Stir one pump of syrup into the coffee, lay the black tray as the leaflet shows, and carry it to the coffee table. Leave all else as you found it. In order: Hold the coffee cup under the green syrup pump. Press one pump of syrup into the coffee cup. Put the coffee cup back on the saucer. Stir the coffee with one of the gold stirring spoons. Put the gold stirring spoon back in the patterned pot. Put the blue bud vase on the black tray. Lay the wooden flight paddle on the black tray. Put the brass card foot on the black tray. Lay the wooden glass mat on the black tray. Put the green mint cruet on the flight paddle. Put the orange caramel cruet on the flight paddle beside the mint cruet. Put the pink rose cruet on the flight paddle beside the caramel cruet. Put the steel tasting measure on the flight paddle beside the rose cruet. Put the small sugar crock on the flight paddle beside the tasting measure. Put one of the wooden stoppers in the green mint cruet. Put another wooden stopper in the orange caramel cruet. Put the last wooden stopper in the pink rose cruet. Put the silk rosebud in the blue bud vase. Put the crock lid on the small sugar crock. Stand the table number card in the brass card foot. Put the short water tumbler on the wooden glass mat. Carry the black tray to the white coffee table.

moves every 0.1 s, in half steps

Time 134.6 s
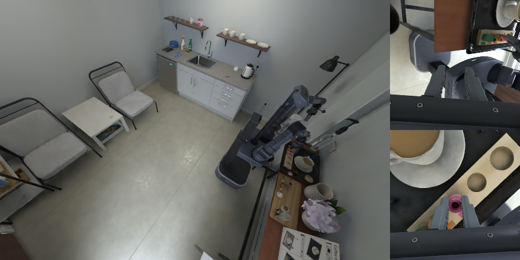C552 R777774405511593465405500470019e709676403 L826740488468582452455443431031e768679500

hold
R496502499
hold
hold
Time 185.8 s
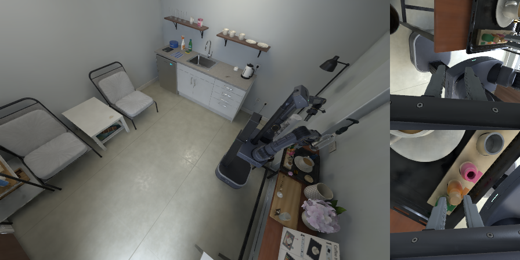C552 R783767416499600500401499487030e715677394 L826740488468582452455443431031e768679500

hold
hold
hold
R496506499
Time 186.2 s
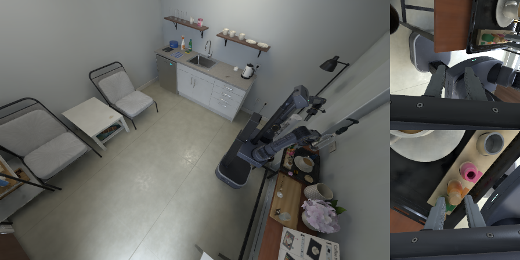C552 R783767416499600500401499487030e715677394 L826740488468582452455443431031e768679500

R496514499
R496520499
R498518499
R498510499501500498500
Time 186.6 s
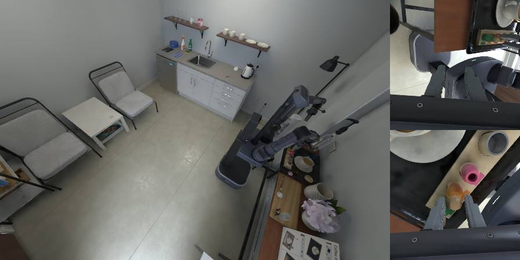C552 R783771416499600500401499487030e716678395 L826740488468582452455443431031e768679500

hold
hold
hold
R498500499500500500470
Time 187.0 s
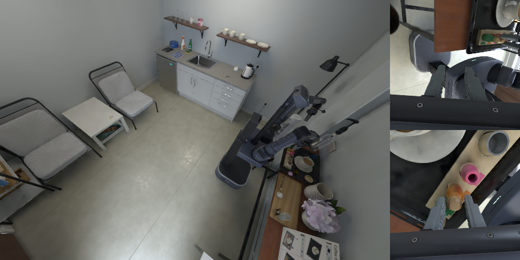C552 R783771416500600500401500487030e716678394 L826740488468582452455443431031e768679500

hold
hold
hold
hold
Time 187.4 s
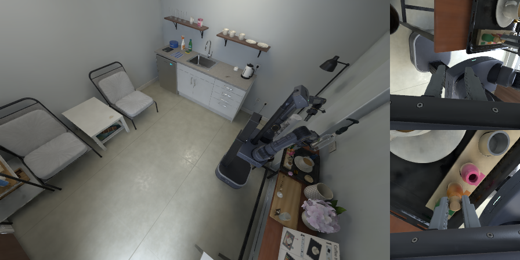C552 R783771416500600500401500487020e716678395 L826740488468582452455443431031e768679500

hold
R496494499
R496490499
R498488501
